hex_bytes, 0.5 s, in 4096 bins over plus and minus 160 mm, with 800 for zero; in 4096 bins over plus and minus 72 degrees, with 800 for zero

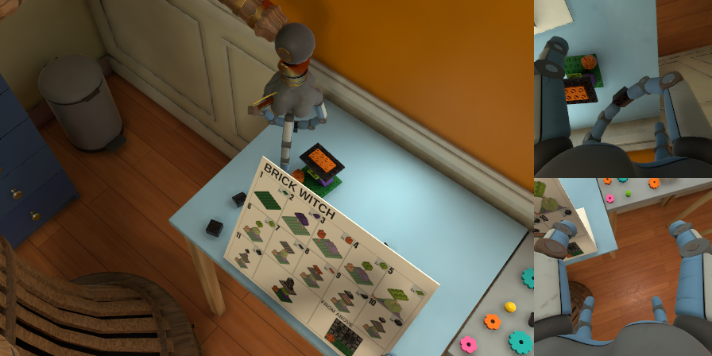R 169 961 94, 45 87 20, -15 29 -94, 195, tips 0 -110 179, 109 0 179, 0 109 179, -109 0 179. L 41 1090 791, 0 100 0, -98 0 18, 25, tips 0 24 162, 120 0 175, 0 -21 162, -120 0 175. Base. Camera 1198, -2 86 51, 100 2 0

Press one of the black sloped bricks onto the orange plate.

803804803800800800000800800800800800800800800800800800800A525627BA80A802325F1B8008008007ED800804800800800813800803800800800
